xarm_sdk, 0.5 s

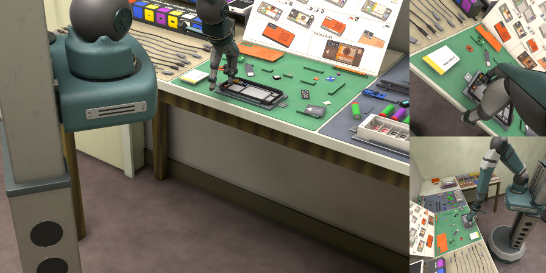R 397 279 37, -15 -12 -98, 78 60 -19, 49, tips 15 2 124, 15 89 125, 7 43 74. Base. Camera -99 -1131 767, 26 82 -51, 95 -30 0
arm.set_servo_cartesian([396.6, 279.1, 36.5, -169.0, -0.1, 127.5])
arm.set_gripper_position(434)
arm.move_thumb(15.1, 2.1, 124.5)
arm.move_index(14.8, 89.2, 125.4)
arm.move_middle(6.5, 43.1, 74.0)
base.move(0.0, 0.0, 0.0)

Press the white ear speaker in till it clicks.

arm.set_servo_cartesian([394.7, 278.1, 23.0, -168.2, 0.0, 127.6])
arm.set_gripper_position(454)
arm.move_thumb(14.9, 2.2, 124.5)
arm.move_index(15.2, 94.0, 125.2)
arm.move_middle(6.5, 43.1, 74.1)
